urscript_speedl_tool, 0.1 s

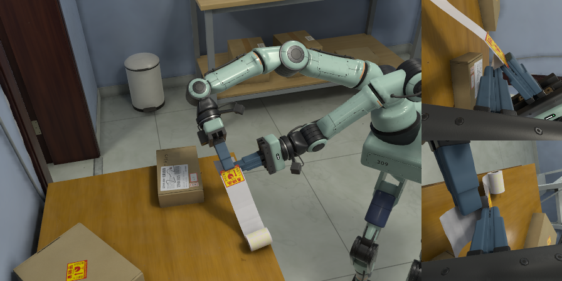R 6 732 869, 34 62 -71, 4 -76 -64, 0. L 34 753 887, -94 18 -28, -23 -96 14, 0. Camera 875, -3 60 80, 100 6 0

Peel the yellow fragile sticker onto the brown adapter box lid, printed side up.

speedl(in_tool([-0.003, 0.006, -0.002, 0.00, 0.00, 0.00]), a=5) # right
rq_move(255) # right
speedl(in_tool([-0.004, 0.002, -0.003, 0.00, 0.00, 0.00]), a=5) # left
rq_move(255) # left
